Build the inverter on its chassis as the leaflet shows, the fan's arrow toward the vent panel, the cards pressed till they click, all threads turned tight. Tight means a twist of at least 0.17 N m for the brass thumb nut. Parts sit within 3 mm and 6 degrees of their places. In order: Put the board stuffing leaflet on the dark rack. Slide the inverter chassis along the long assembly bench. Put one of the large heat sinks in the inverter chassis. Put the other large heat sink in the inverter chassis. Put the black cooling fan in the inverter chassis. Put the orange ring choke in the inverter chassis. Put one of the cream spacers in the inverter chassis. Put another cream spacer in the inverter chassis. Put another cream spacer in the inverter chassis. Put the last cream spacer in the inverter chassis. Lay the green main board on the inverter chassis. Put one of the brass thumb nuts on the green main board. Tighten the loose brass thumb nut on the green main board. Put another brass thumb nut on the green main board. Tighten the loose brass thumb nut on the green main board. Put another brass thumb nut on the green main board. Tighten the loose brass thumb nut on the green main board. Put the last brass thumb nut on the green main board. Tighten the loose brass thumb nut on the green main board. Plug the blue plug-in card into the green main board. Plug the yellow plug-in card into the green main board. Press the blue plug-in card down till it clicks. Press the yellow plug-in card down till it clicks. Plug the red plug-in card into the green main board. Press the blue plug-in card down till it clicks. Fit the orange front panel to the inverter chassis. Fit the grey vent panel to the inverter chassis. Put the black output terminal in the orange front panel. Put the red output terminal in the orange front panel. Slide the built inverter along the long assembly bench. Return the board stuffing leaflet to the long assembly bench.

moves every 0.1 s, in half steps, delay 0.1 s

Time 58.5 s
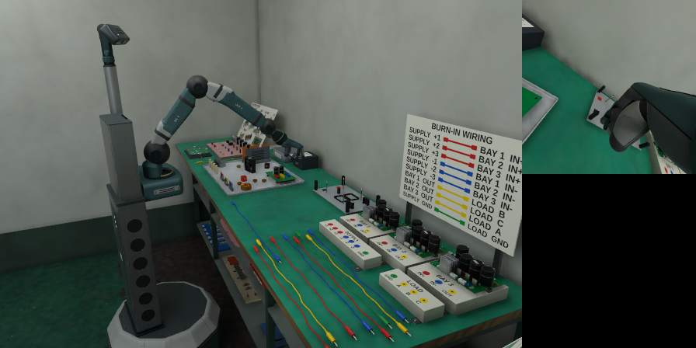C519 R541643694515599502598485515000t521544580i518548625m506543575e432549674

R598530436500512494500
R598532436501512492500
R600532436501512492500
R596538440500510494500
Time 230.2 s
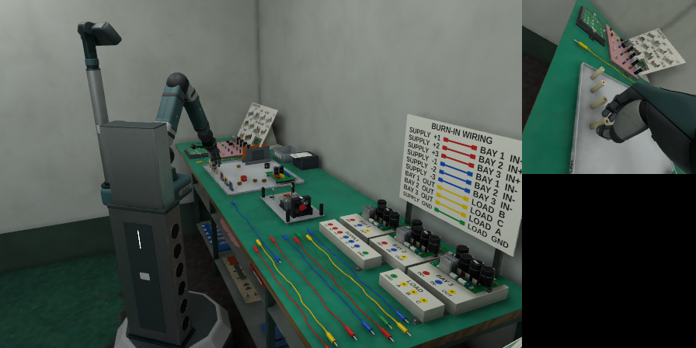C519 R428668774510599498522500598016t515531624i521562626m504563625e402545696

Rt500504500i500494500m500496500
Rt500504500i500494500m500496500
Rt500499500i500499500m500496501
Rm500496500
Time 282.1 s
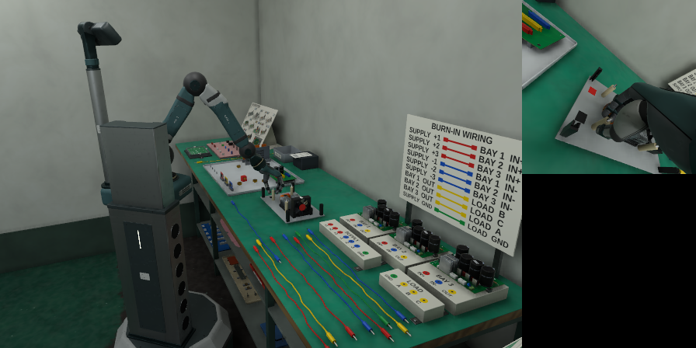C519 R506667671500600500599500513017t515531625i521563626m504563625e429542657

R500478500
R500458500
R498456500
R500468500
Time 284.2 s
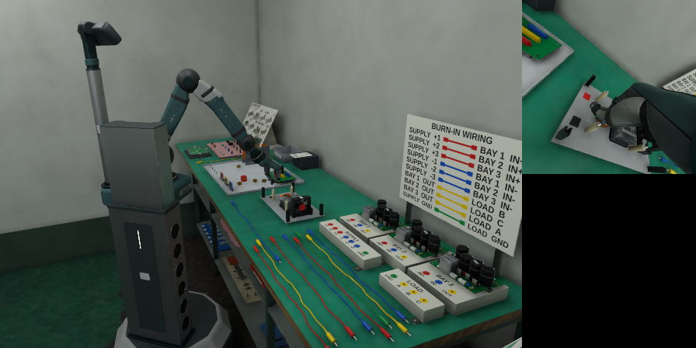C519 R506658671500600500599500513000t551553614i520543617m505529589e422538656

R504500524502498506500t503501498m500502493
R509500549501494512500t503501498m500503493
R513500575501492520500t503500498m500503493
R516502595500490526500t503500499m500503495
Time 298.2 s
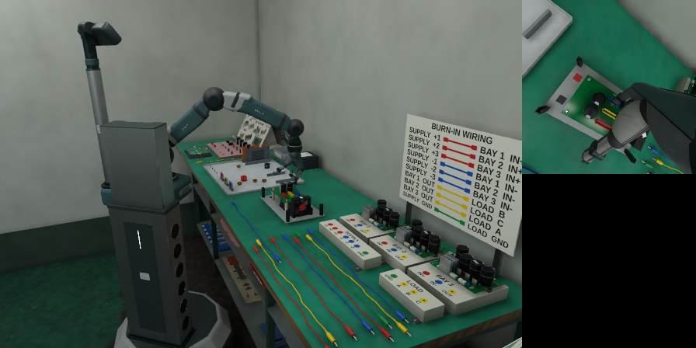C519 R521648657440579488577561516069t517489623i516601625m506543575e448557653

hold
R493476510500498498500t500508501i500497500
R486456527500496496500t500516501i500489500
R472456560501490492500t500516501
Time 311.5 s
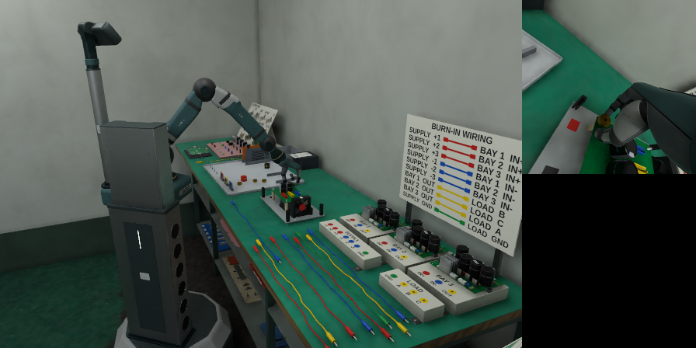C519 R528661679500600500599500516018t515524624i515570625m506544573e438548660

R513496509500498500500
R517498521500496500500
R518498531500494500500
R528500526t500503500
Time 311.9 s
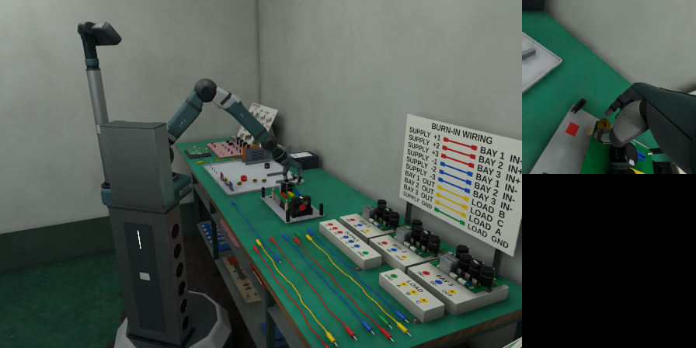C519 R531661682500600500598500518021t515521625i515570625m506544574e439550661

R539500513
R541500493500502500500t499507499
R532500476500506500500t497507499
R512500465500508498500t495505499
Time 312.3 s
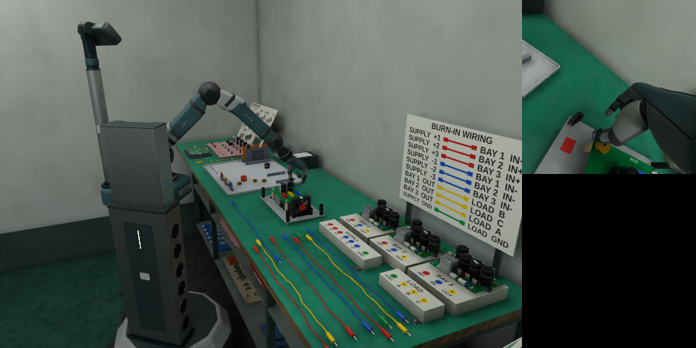C519 R537661684499600500598501519020t520522625i515570625m506544574e443553662

R491502461500506498500t495502499
R472500472500504500500t498499500
R461500487t498495501
R459500507500498500500t500493501
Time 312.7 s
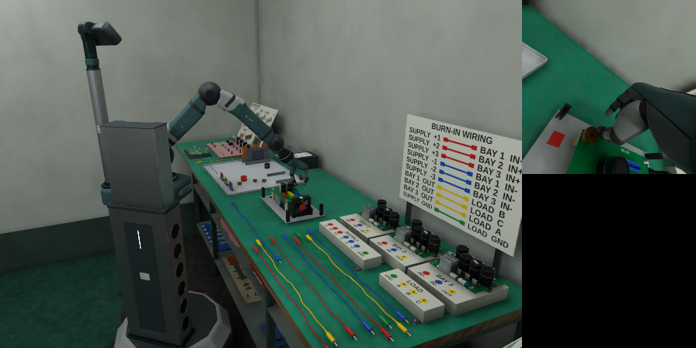C519 R536661676500600500599500514011t513531623i515570625m506544574e441550659

R466502524500494500500t502491502
R488502535500492500500t505492502
R509500539500492500500t507496501
R528500528t505500500
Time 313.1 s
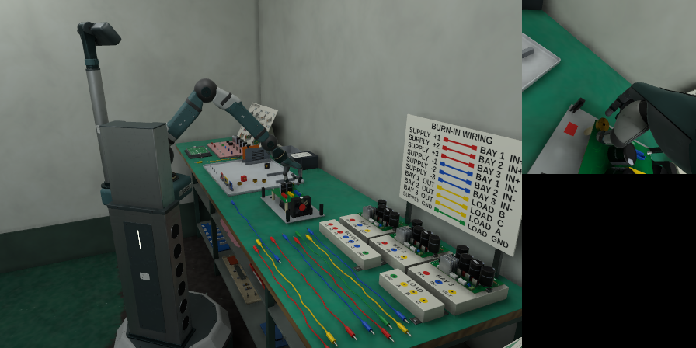C519 R531661680500600500598500517021t512520625i515570625m506544574e439549661

R539500515t504504500
R538500495500504500500t502506499
R532500476500506500500t499508499
R512500465500506500500t496507499
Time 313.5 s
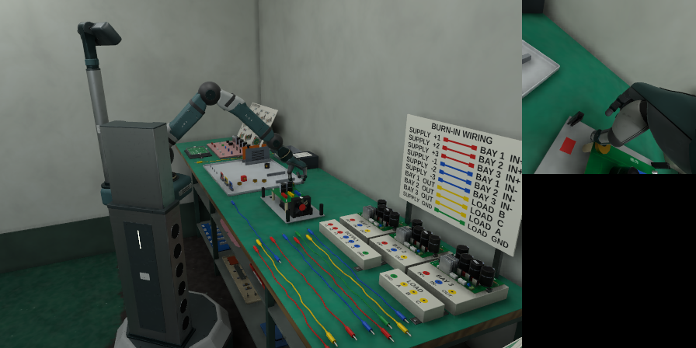C519 R537661684499600500598501518023t520518625i515570625m506544574e443553662

R493500461500506500500t493504499
R470502472t493500500
R459502485t494496501
R458502505500498500500t496492502
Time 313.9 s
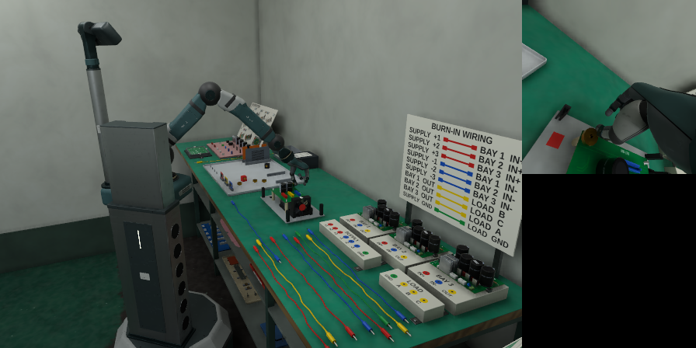C519 R537661677500600500599500514010t516532623i515570625m506544574e442552659

R464502524500494500500t499490502
R486502537500492500500t503490502
R507502541500494500500t507495501
R528502530500496500500t508499500
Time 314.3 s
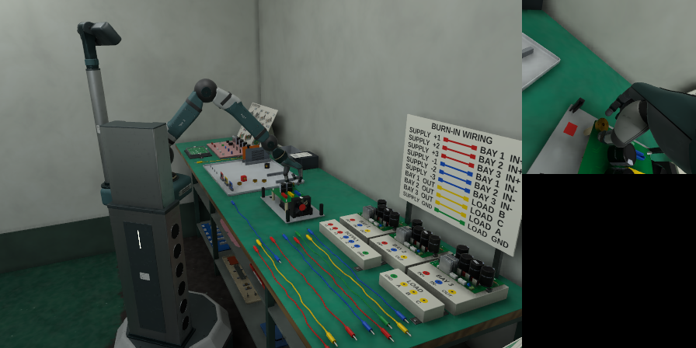C519 R531661680500600500598500517021t508521624i515570625m506544574e439549660

R539502515t507504500
R540500495500502500500t504508499
R532500476500506500500t500510499
R512498465500508500500t496509499
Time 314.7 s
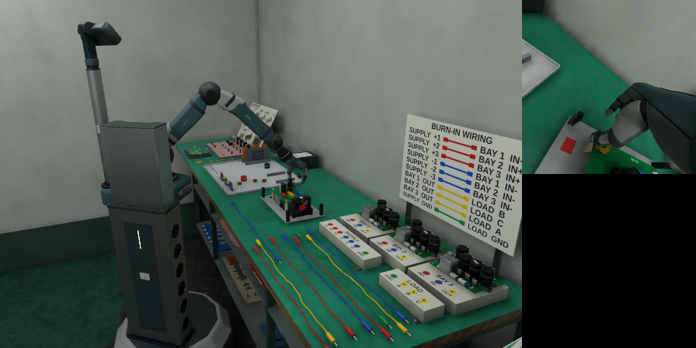C519 R537661684499600500598501519025t521517625i515570625m506544574e443553662

R491500461500506500500t493506499
R470502472t493501500
R459502485t494497501
R458502505500498500500t496493502
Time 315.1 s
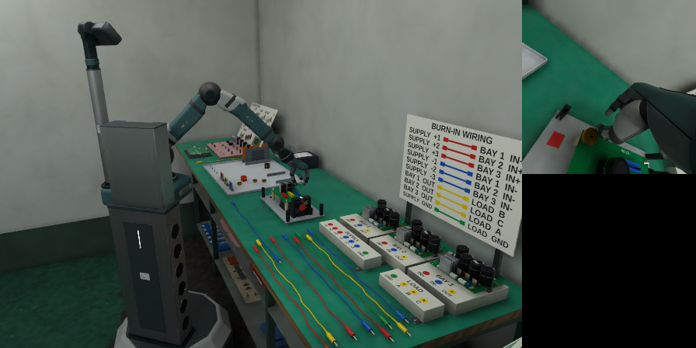C519 R537661677500600500599500514009t517532623i515570625m506544574e442552659

R464502524500494500500t499489502
R486502537500492500500t503489502
R507502541500494500500t507493501
R528502530t508499501
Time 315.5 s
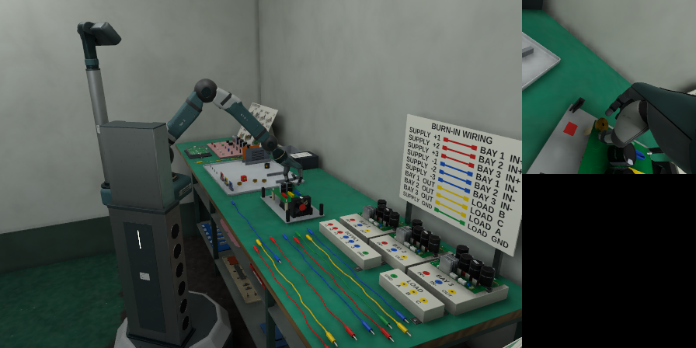C519 R531661680500600500598500517020t508521624i515570625m506544574e439549660

R539502515t507504500
R540500495500502500500t505508499
R532500476500504500500t501510499
R512498465500506500500t497509499
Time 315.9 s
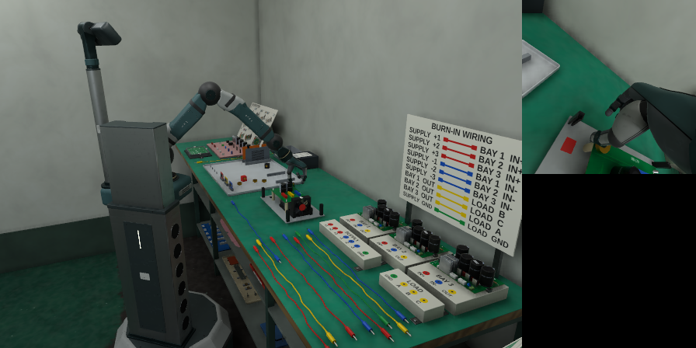C519 R538661683499600500598501518023t522519625i515570625m506544574e443553662

R493500461500506500500t493506499
R472502472500504500500t492502500
R459502485t493497500
R458502505500498500500t495493501
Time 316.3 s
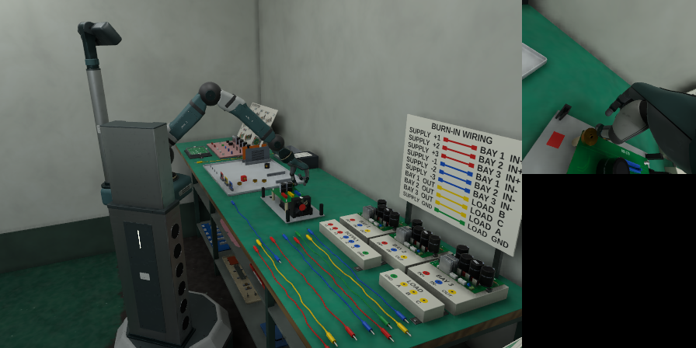C519 R536661677500600500599500514008t516533622i515570625m506544574e441551659

R462502522500494500500t499489502
R477502521t503489503
Rt507492502
Rt507496501
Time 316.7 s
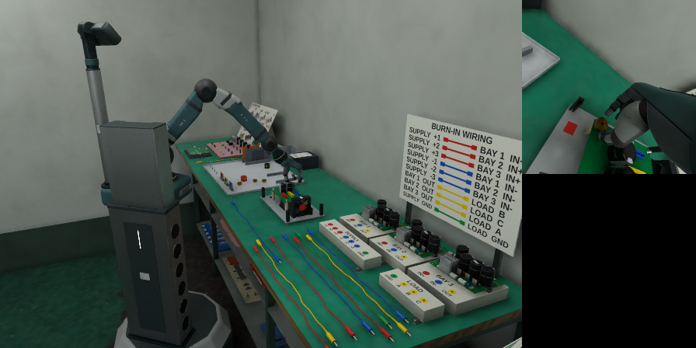C519 R530661679500600500599500516020t511522624i515570625m506544574e439549660

Rt503501500
R500500504t501503499
R507500516500496500500
R516500529500494500500t500502500
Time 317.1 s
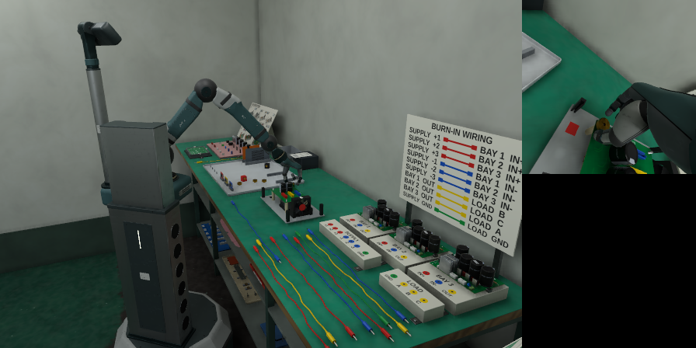C519 R530661680500600500599500517020t515521625i515570625m506544574e439549660

R528500526
R539502515t501506500
R540500495500502500500t500508499
R532500476500506500500t497508499
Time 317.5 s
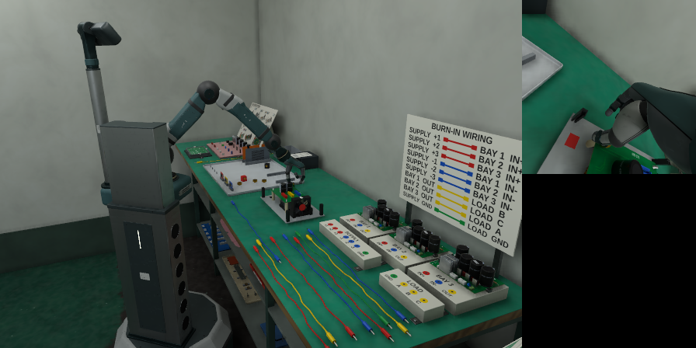C519 R536662684499600500598501519022t518520625i515570625m506544574e443553662

R512500463500506500500t495506499
R491500461500506500500
R472500472t498499500
R461500487t499496500
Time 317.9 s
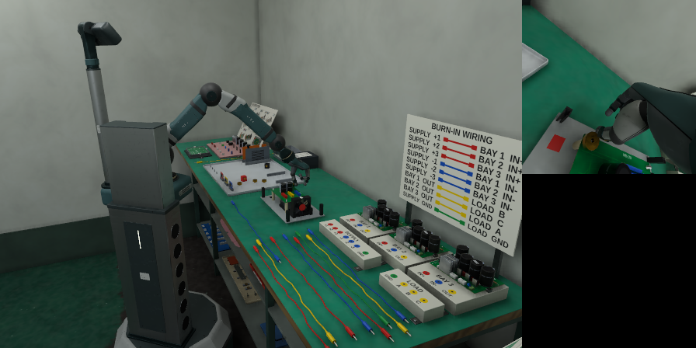C519 R538661677499600500599501514012t514529624i515570625m506544574e442552659

R462500505500498500500t500493501
R466502522500496500500t502491501
R481500521500496500500t505492502
R493500512t507496501
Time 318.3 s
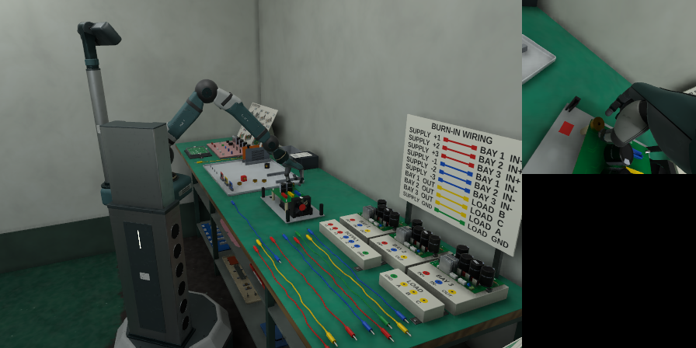C519 R531661678500600500599500516017t509525624i515570625m506544574e439549660

Rt504498501
Rt501501500
R500500502t500503500
R507500516500498500500
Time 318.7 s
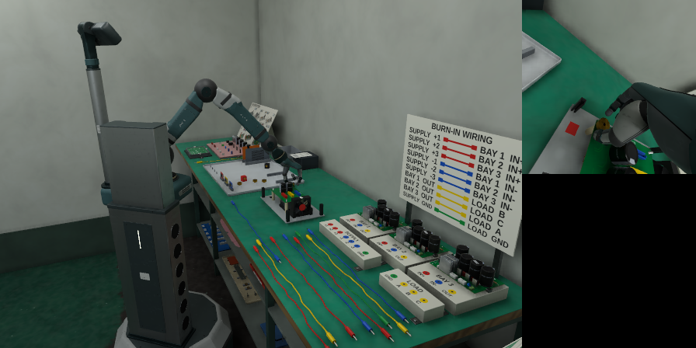C519 R530661680500600500599500517021t516521625i515570625m506544574e439549660

R516500529500494500500
R528500528t500503499
R539500513t499505499
R541500493500502500500
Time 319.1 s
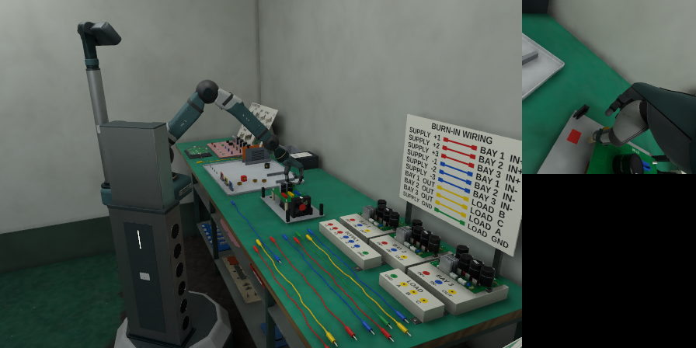C519 R534661684499600500598501519021t517521625i515570625m506544574e442552662

R530500476500506500500t497505499
R510500465500508498500t495504499
R491500461500506498500t495501500
R472500472500504500500t497498500
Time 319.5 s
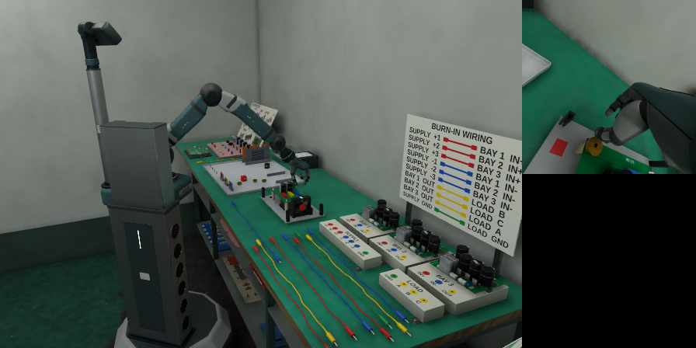C519 R539661680500600500599500516014t516527624i515570625m506544574e444553661

R461500487t499496501
R460502505500498500500t501492501
R466500522500494500500t502492502
R479502521t505490502
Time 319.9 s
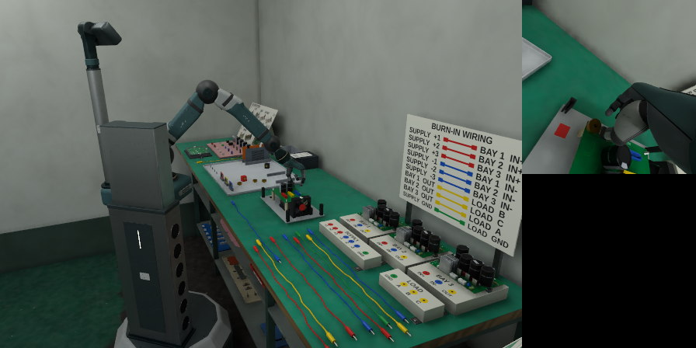C519 R532661677500600500599500515013t509528623i515570625m506544574e439549660

Rt508494501
Rt505498500
Rt501502500
R500498502t499504500
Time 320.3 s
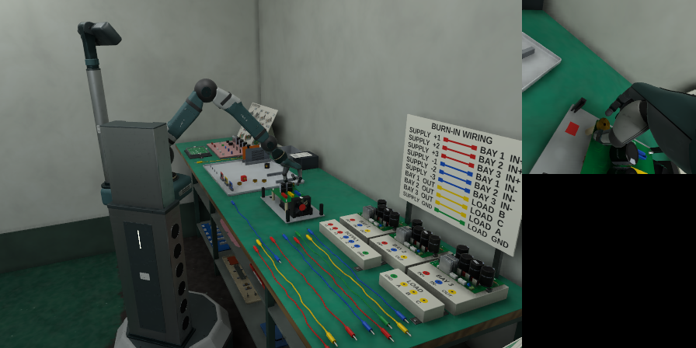C519 R530662679500600500599500516022t516520625i515570625m506544574e439549660

R507500516500496500500
R516500529500494500500
R528500528
R539500515t500506499
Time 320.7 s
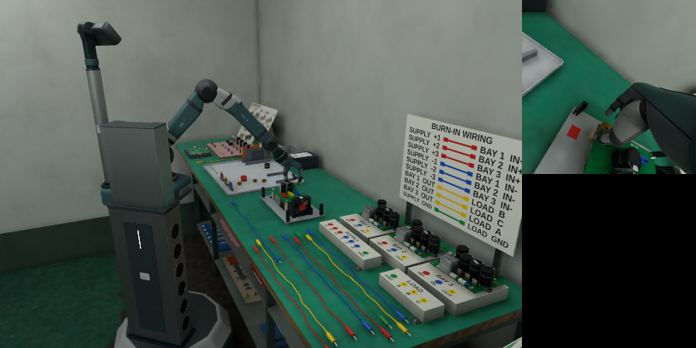C519 R531661682500600500598500518023t515519625i515570625m506544574e440550661

R541500493500502500500t499506499
R532500474500506500500t497505499
R512500463500506500500t495504499
R490500463500506500500t496501499
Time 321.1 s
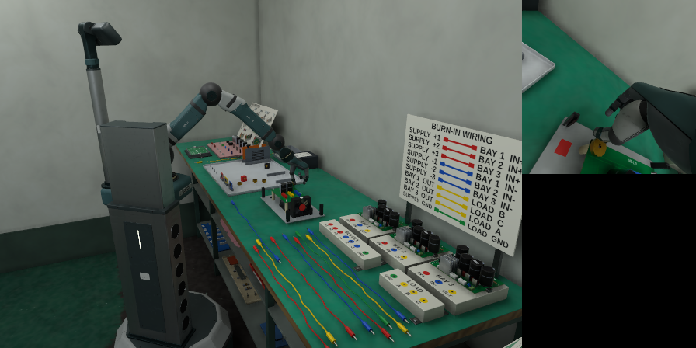C519 R539661682499600500599501517016t518526624i515570625m506544574e444553661

R472498474t498499500
R461500487t498496500
R462500505500498500500t500494501
R464502522500496500500t503491502
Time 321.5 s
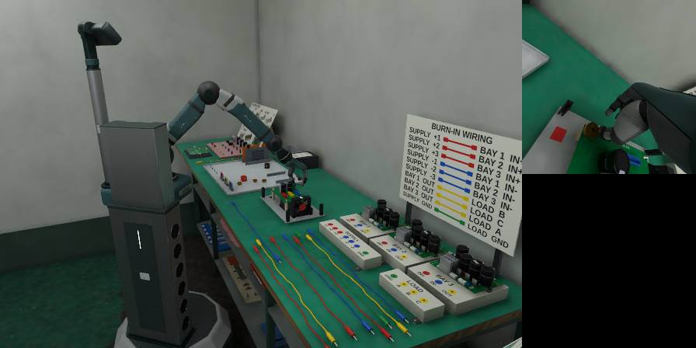C519 R534661676500600500599500514012t511530623i515570625m506544574e440550659

R481500521500496500500t505493502
Rt507496501
R500500502
Rt501501500
